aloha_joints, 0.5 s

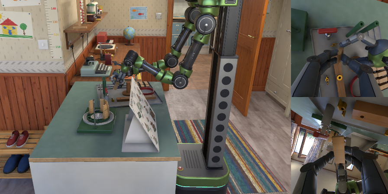R joints -7 19 65 101 -48 138, 645 67 130, 0 97 -26, -91 -11 -41, 21, tips 0 -20 144, 12 19 147, -12 18 147. L joints -4 13 106 46 -87 99, 625 87 168, 41 -15 -90, 0 -99 17, 3, tips 0 10 144, 12 -10 146, -12 -10 146. Torso joints 640. Base. Camera 416 1827 790, 1 -92 -39, -100 -2 2
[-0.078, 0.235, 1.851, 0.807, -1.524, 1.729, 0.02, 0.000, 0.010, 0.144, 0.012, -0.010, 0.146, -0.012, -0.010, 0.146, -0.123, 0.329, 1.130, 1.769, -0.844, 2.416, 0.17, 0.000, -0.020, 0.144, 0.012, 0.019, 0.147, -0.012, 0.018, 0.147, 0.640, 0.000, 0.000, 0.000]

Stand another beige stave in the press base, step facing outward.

[-0.053, 0.243, 1.872, 0.804, -1.544, 1.767, 0.00, 0.000, -0.016, 0.130, 0.012, 0.011, 0.136, -0.012, 0.012, 0.136, -0.103, 0.323, 1.145, 1.757, -0.862, 2.431, 0.23, 0.000, -0.024, 0.145, 0.012, 0.023, 0.147, -0.012, 0.022, 0.147, 0.640, 0.000, 0.000, 0.000]
